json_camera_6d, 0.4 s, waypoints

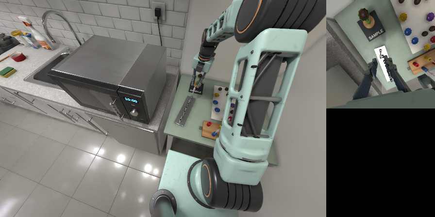R 212 -162 743, 1 54 84, 85 44 -29, 26. Camera 722, 0 -53 -85
{"arm": {"position": [0.212, -0.162, 0.743], "rotation": [0.527, -0.720, 0.451, 0.850, 0.441, -0.289], "gripper": 0.026}}

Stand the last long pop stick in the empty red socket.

{"arm": {"position": [0.214, -0.139, 0.781], "rotation": [0.528, -0.720, 0.450, 0.849, 0.442, -0.289], "gripper": 0.026}}
